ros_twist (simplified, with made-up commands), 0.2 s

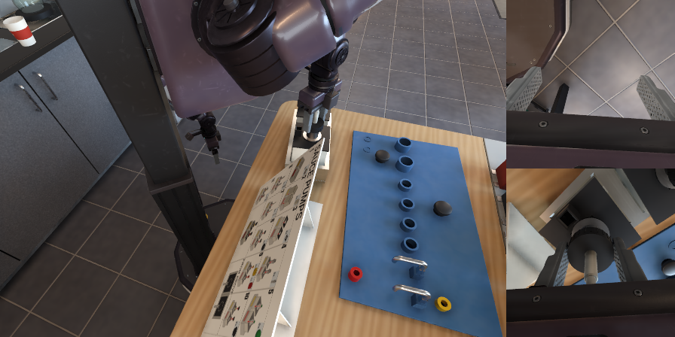R 300 -61 966, 0 0 -100, 94 35 0, 49. L 60 330 543, 0 0 -100, 0 100 0, 110. Base. Camera -48 -532 1478, 20 59 -78, 93 -36 -3

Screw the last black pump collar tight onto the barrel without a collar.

right_twist: {linear: {x: 0.002, y: 0.000, z: -0.006}, angular: {x: -0.04, y: 0.00, z: -2.16}}
right_gripper: {position: 0.040}
left_twist: {linear: {x: 0.000, y: 0.000, z: 0.000}, angular: {x: 0.00, y: 0.00, z: 0.00}}
left_gripper: {position: 0.110}
cmd_vel: {linear: {x: 0.000, y: 0.000}, angular: {z: 0.00}}
